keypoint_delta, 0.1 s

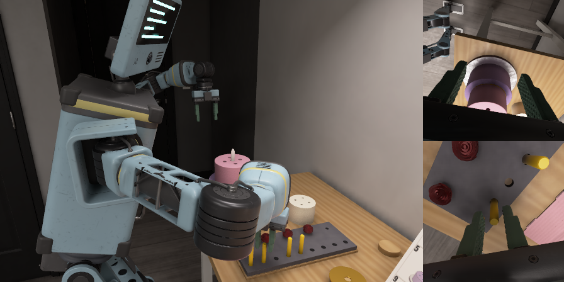R 142 539 671, 0 100 0, 91 0 -42, 26. L -24 322 1244, 4 99 -15, 96 0 29, 70. Base. Camera 1478, 0 33 95, 100 1 0

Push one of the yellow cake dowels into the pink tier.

R500500500505500498496499502 L500500500 B500500500
